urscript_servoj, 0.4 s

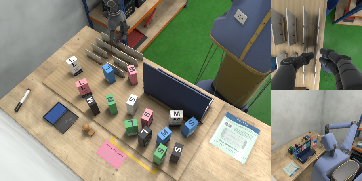R joints 141 60 -142 123 -76 18 -53, 590 -450 1006, -5 -1 -100, -96 -28 5, 15, tips 0 -20 177, 15 18 178, -15 18 178. Torso joints 648. Base. Camera 1016 328 1916, -28 -43 -86, -80 60 -5
servoj([2.4689, 1.0455, -2.4822, 2.1384, -1.3185, 0.3177, -0.9276])
rq_move(229)
set_thumb([0.000, -0.020, 0.177])
set_index([0.015, 0.018, 0.178])
set_middle([-0.015, 0.018, 0.178])
set_torso([0.648])
set_base([0.000, 0.000, 0.0000])

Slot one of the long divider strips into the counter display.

servoj([2.4233, 1.0556, -2.4841, 2.1454, -1.2931, 0.2726, -0.9180])
rq_move(246)
set_thumb([0.000, -0.015, 0.177])
set_index([0.015, 0.013, 0.178])
set_middle([-0.015, 0.013, 0.178])
set_base([0.000, 0.000, 0.0002])
